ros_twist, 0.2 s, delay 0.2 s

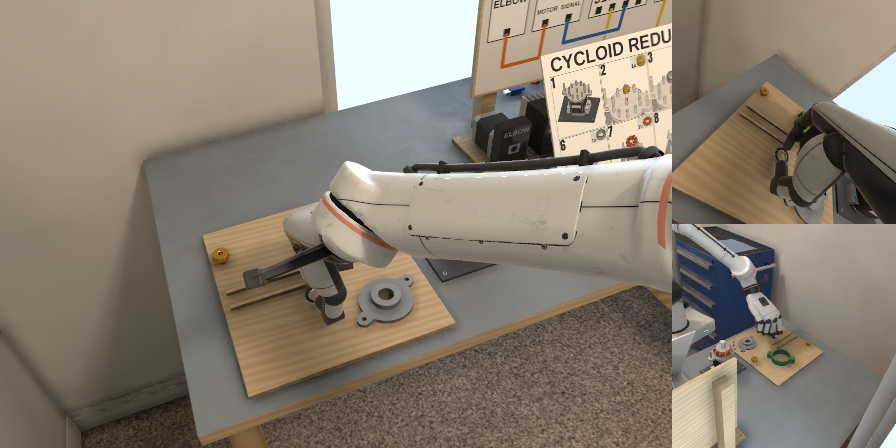R 579 96 31, 1 0 -100, 98 -20 1, 10, tips 25 44 155, 25 89 157, 9 63 91, -14 58 82, -31 58 74. Camera 107 315 635, 65 -35 -67, -53 -85 -7

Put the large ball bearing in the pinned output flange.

twist: {linear: {x: -0.010, y: -0.118, z: 0.178}, angular: {x: 0.00, y: 0.00, z: 0.00}}
gripper: {position: 0.000}
thumb: {thumb_x: 0.000, thumb_y: 0.000, thumb_z: 0.000}
index: {index_x: 0.000, index_y: 0.000, index_z: 0.000}
middle: {middle_x: 0.000, middle_y: 0.000, middle_z: 0.000}
ring: {ring_x: 0.000, ring_y: 0.000, ring_z: 0.000}
little: {little_x: 0.000, little_y: 0.000, little_z: 0.000}
